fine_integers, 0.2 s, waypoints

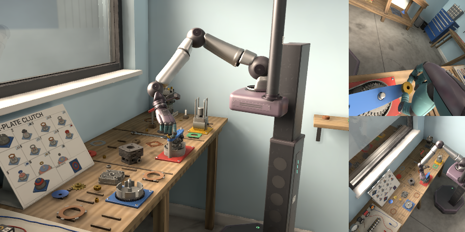R 325 381 105, -1 -2 -100, -89 47 0, 12, tips 17 28 106, 17 65 108, 6 45 63, -10 43 56, -22 42 51. Base. Camera -560 1616 618, 55 -79 -26, -82 -57 1
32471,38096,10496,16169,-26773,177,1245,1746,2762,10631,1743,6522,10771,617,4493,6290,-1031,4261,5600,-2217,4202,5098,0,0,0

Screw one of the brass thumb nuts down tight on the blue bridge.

32746,38039,10426,7145,-30441,49,0,1792,3784,10192,1885,5398,10286,617,4495,6282,-1065,4210,5583,-2179,4202,5086,22,-2,3
